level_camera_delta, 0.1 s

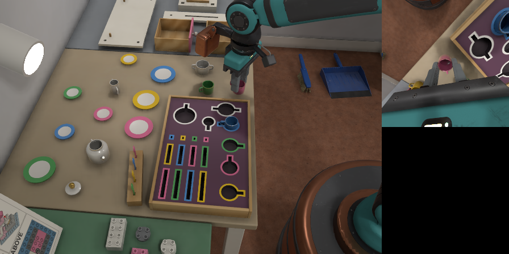R 132 680 728, 0 100 0, -60 0 -80, 32. Camera 731, 0 77 64, 100 0 0

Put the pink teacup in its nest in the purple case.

R491469449500525500494
